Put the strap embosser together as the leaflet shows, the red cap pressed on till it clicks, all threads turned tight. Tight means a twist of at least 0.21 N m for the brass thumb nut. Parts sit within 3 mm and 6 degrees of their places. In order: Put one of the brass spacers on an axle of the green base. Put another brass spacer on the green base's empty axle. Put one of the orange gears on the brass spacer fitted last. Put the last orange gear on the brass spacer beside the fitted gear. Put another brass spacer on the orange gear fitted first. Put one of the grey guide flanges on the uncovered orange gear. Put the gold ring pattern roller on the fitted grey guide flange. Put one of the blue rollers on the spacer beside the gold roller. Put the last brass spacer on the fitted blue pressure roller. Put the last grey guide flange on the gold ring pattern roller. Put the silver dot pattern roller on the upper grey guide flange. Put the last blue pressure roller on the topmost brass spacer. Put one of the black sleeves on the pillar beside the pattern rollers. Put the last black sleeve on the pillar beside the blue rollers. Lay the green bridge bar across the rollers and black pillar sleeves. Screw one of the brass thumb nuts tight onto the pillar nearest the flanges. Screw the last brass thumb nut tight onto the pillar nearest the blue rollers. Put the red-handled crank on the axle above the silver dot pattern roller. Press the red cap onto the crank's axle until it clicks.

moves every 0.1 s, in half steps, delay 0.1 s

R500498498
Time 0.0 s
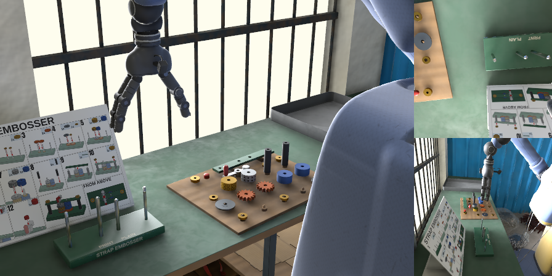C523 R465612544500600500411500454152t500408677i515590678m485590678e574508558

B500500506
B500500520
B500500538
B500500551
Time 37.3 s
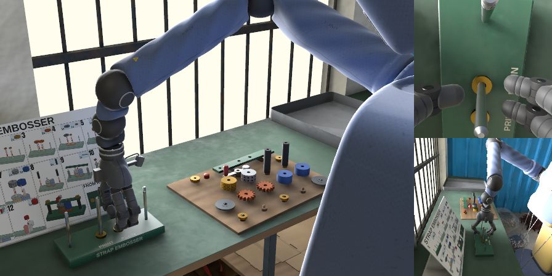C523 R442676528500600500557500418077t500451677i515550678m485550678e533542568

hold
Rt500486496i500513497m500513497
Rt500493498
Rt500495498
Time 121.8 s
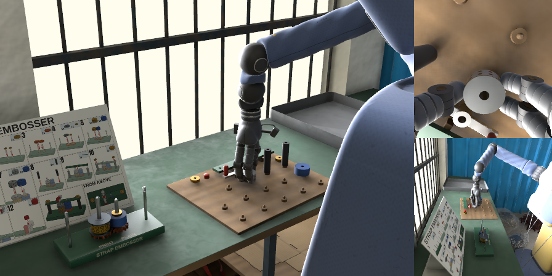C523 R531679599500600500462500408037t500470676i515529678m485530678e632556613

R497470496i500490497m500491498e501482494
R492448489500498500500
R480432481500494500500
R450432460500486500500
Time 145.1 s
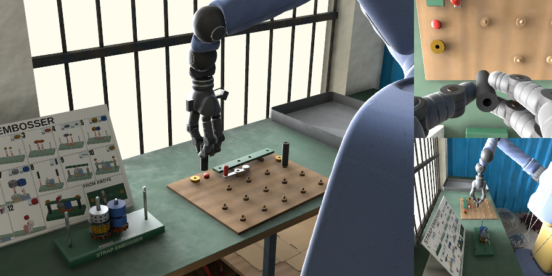C523 R489646567501600500557500418010t500483676i515515678m485515678e589526593

R396472419e397494457
R396474417500498502500e398496451
R398474418e401496446
R398472418e405496442
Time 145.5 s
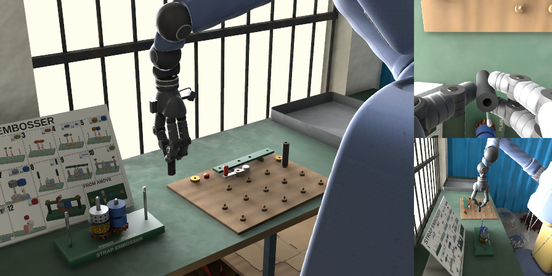C523 R467641550501600500558500418010t500483676i515515678m485515678e566523582

R396472419e405498435
R396472417e404502429
R398472418e408502425
R398472418e411504420
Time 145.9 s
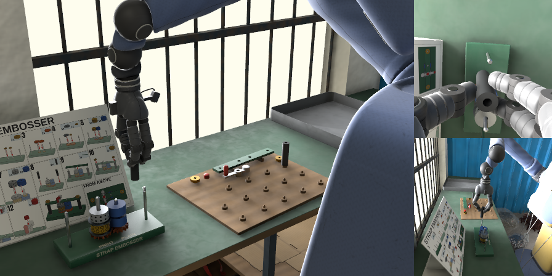C523 R445635533501600500558500418010t500483676i515515678m485515678e546522566

R396474417e410506412
R398474418e412508406
R401480422e416514405
R410494426e421524410
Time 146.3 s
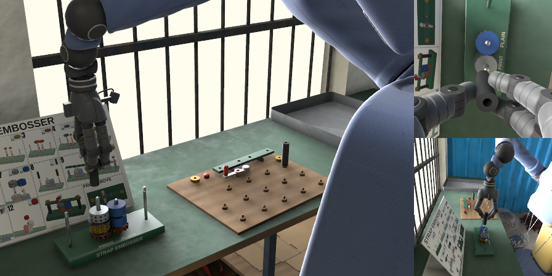C523 R423630516501600500558500418010t500483676i515515678m485515678e528523546

R431514443e438532434
R462534470e461534472
R488534490
hold
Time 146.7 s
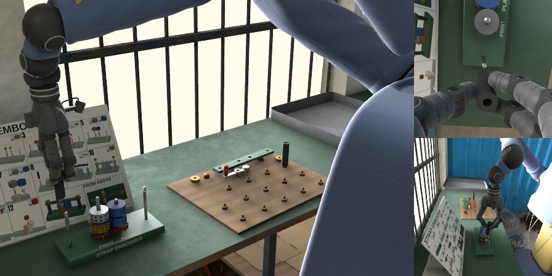C523 R413636509501600500558500418010t500483676i515515678m485515678e518529537

R504502499
hold
hold
hold
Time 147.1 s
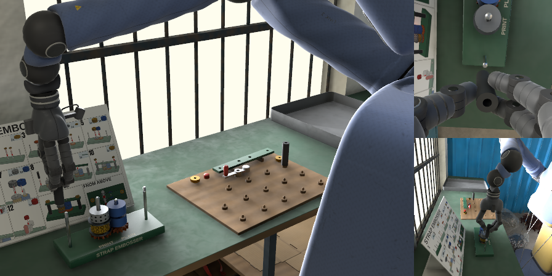C523 R413636509500600500558500418010t500483676i515515678m485515678e519529537

R502498500
R504498499
R506498499
hold
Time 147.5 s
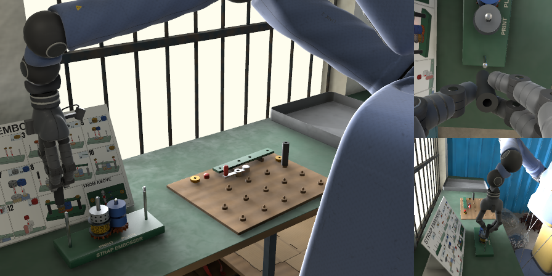C523 R413637509500600500558500418010t500483676i515515678m485515678e519529538

hold
hold
R504510501498500498500
R509522505495500497500
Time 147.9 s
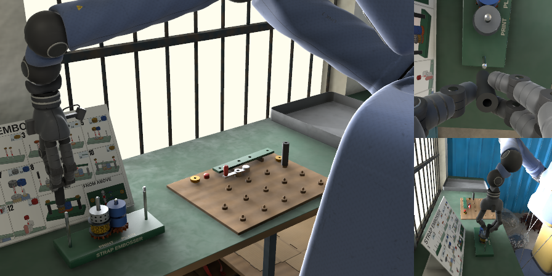C523 R414637509500600500558500418010t500483676i515515678m485515678e519530539

R512528508493500497500
R509526507
R507522503
R504514499
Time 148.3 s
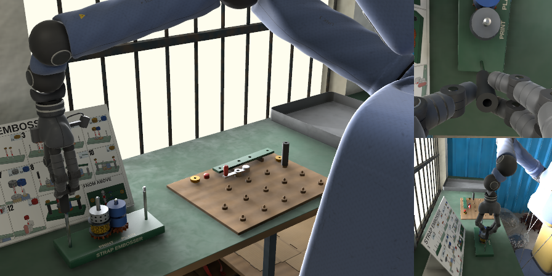C523 R415644510502600497558496418010t500483676i515515678m485515678e519534542

R502506498500500500500
hold
R502498498
hold
R502502500
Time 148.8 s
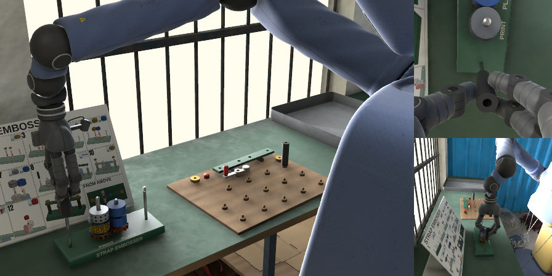C523 R415645510502600497558496418010t500483676i515515678m485515678e519534543

R502520498
R502542498
R502562498
R502570498
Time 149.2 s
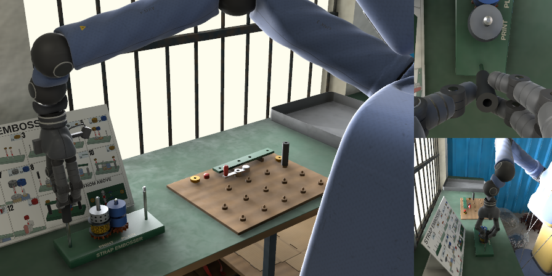C523 R415653510502600496558496418010t500483676i515515678m485515678e517539545

R502570498
R502558500e487536506
R502542500
R502524498
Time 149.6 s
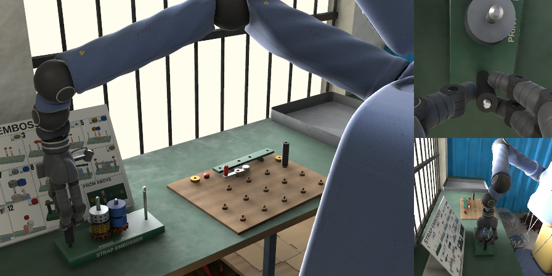C523 R415667510502600496558496418010t500483676i515515678m485515678e514546546

R502512498t500504499m500496499
R502502500
hold
hold
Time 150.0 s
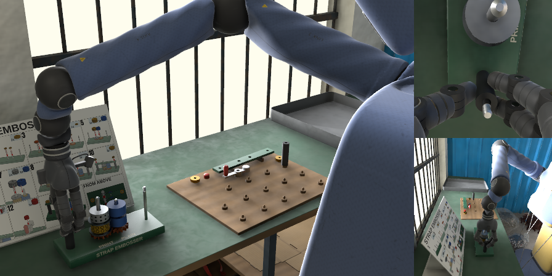C523 R415668510502600497558496418010t500482676i515514678m485515678e514548547

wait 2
Rt500503499i500497499m500498499
R502494498t500499500i500499500m500499500
R502478498t500498500i500502500m500502500
R502456500t500497500i500503500m500503500
R504424501t500497500i500504500m500505500
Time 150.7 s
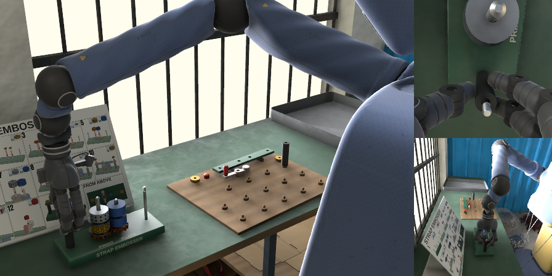C523 R415664510502600497558496418014t500480676i515516678m485516678e515545546

R511402506t500496500i500507500m500506500
R542412529i500506500m500506500e545444523
R575444556t500498500e567454557
R596476575e582470583
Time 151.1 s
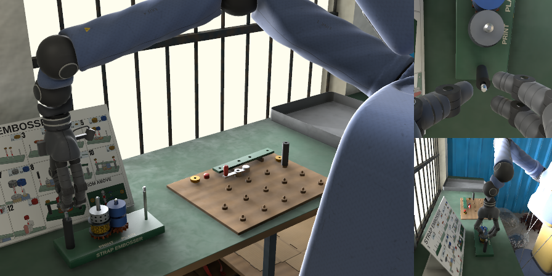C523 R421648515501600497558497418023t500476676i515522678m485522678e525533552

R605496579t500499500
R607506581
R607506579
R605506579502500498500e592492575
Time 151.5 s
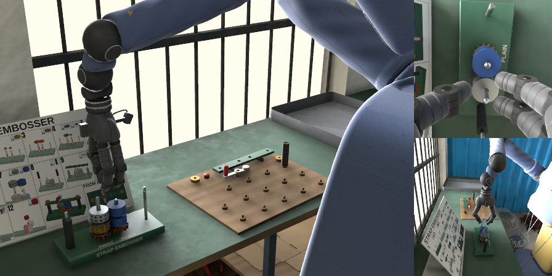C523 R443647532501600497558497418025t500475676i515523678m485523678e545531572

R605506577e593490567
R605504577e596494562
R603506577e598500560
R605506579502500500500e601502557
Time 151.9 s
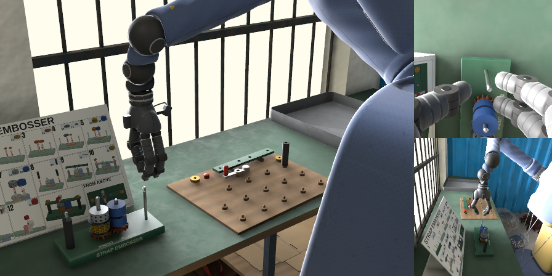C523 R465649549501600497558497418026t500475676i515523678m485523678e567529586

R603506577e602502551
R603504577e603504545
R603504577e605506541
R603504575e606508536
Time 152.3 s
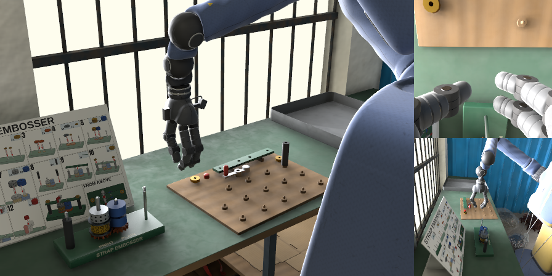C523 R487650566500600498558498418026t500475676i515523678m485523678e590529596

R603506575e605510532
R603504577e606510526
R603504577502502500500e609512522
R605504577e609516518
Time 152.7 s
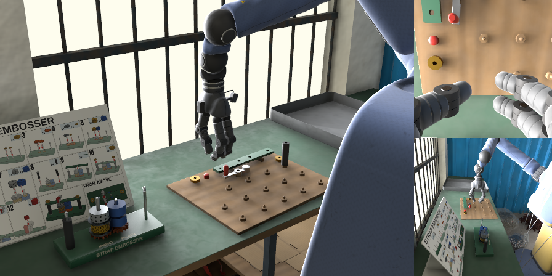C523 R509652583500600498558498418026t500475676i515523678m485523678e615531602

R603504577e606518514
R603504577
R603506577504500497500
R603504577e600526503
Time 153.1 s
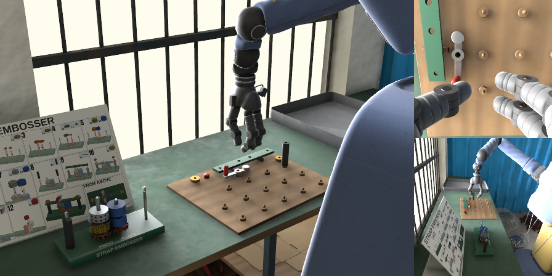C523 R532654600499600498557499418026t500475676i515523678m485523678e638535604

R603504577e599524497
R600502574502500500500e594524494
R591502567e582522492
R570502553
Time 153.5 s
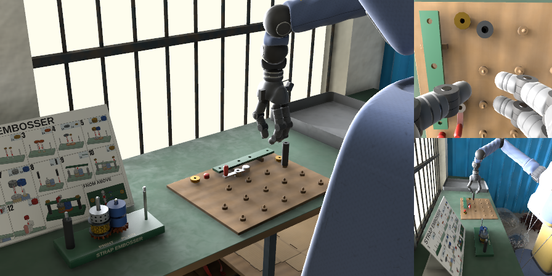C523 R556655619499600499557500418026t500475676i515523678m485523678e659540602

R547500536
R523498518
hold
hold
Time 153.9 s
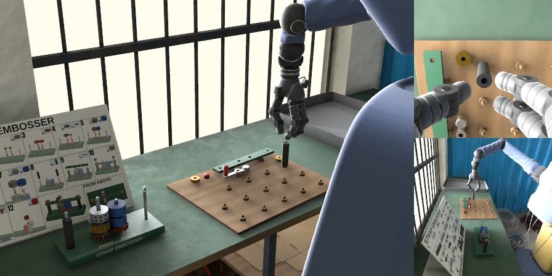C523 R562656624500600499557500418026t500475676i515523678m485523678e665542602

hold
hold
hold
R497496496
R495494497
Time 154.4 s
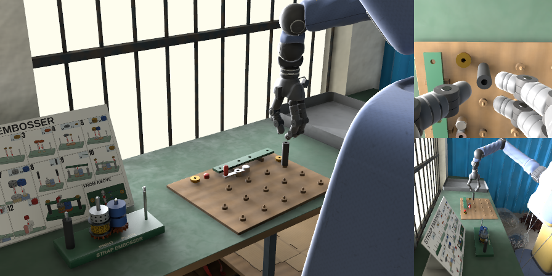C523 R562656624500600500557500418026t500475676i515523678m485523678e665542602

hold
hold
hold
R502518498
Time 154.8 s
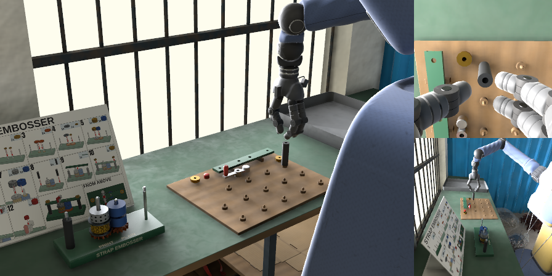C523 R562655624500600500557500418026t500475676i515523678m485523678e664542602

R502538498
R502552498
R502552498e494524511
R501542496
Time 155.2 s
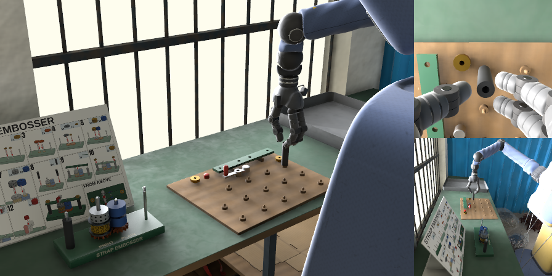C523 R562666624500600499557499418026t500475676i515523678m485523678e663546604

R499526496
hold
R500502498
hold
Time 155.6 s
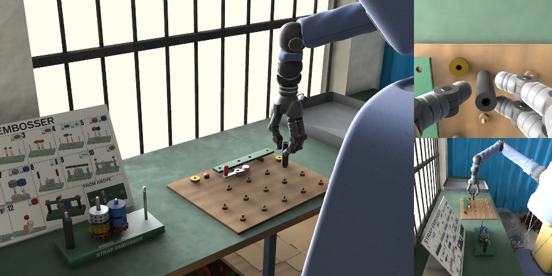C523 R562670624500600500557500418026t500475676i515523678m485523678e662548605

hold
Rt500504500i500496500m500496500
Ri500495500
Rt500504500i500495500m500496500
Rt500504500i500495500m500496500
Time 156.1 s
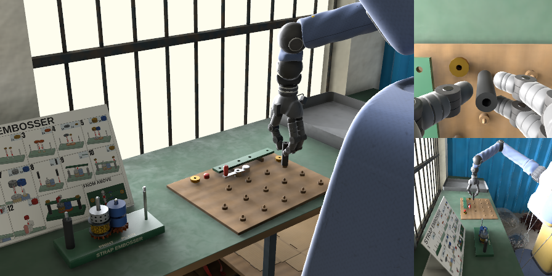C523 R562670624500600500557500418018t500479676i515519678m485520678e662548605

Rt500504500i500495500m500496500
Rt500504500i500495500m500496500
Rt500499500i500499500m500496500
Rt500501500i500498499m500499500
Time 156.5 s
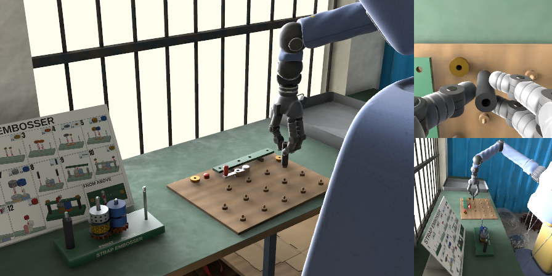C523 R562670624500600500557500418012t500481677i515516679m485517678e662548605

Rt500504498i500496498m500498499
R499494496t500508497i500495498m500498498
R499484496t500506498i500496499m500498499
R497472494
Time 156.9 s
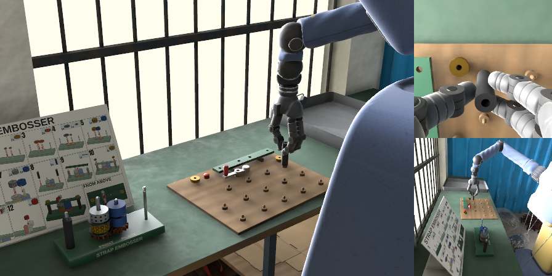C523 R562669624500600500557500418010t500483676i515515678m485516677e663547605

R481464483
R459460464i500495498m500497499
R431464443m500496499e440468502
R410468426e418466504
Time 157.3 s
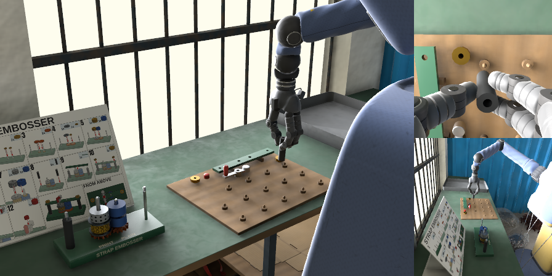C523 R556663619500600500557500418010t500483676i515515678m485516678e656542604

R398470416e405470504
R400472414500500500500e405474500
R398472414t500506498i500495498e402474497
R398472418e402476495
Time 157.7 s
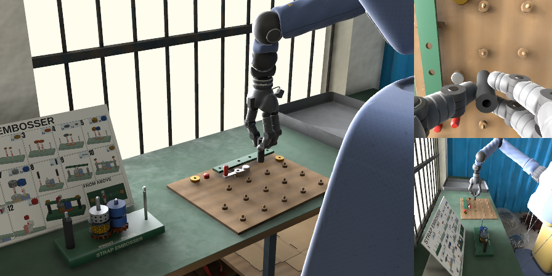C523 R535657602501600501557500418010t500483676i515515678m485516678e635535604

R398470416m500496498e399478491
R400470416e400480487
R398472416e399482481
R398472416e397484477
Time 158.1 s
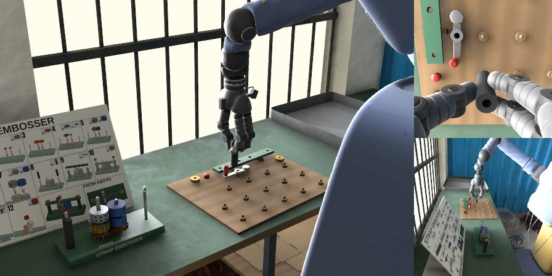C523 R513651585501600500557500418009t500483676i515515678m485516677e611529600

R398472416e398486473
R398472416e399486469
R400472416e398488465
R400470416e400490461
